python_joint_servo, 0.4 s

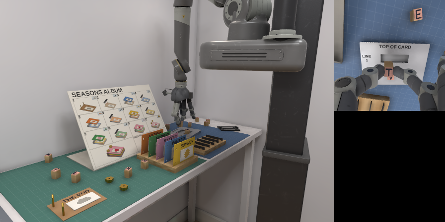R joints 31 53 -5 121 23 6 33, 399 -251 882, 1 -4 -100, -5 -100 4, 12, tips 0 -20 175, 30 102 174, 0 16 177, -30 104 173. Torso joints 956. Base. Camera -97 837 1176, 46 -87 -20, -88 -47 1
arm.servo_j([0.534, 0.922, -0.085, 2.115, 0.405, 0.100, 0.579])
arm.gripper.move(0.012)
arm.move_thumb(0.000, -0.020, 0.175)
arm.move_index(0.030, 0.102, 0.174)
arm.move_middle(0.000, 0.016, 0.177)
arm.move_ring(-0.030, 0.104, 0.173)
torso.move(0.956)
base.move(0.000, 0.000, 0.000)

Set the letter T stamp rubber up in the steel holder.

arm.servo_j([0.524, 0.939, -0.104, 2.086, 0.394, 0.118, 0.570])
arm.gripper.move(0.000)
arm.move_thumb(0.000, -0.011, 0.172)
arm.move_index(0.030, 0.108, 0.170)
arm.move_middle(0.000, 0.000, 0.171)
arm.move_ring(-0.030, 0.108, 0.170)
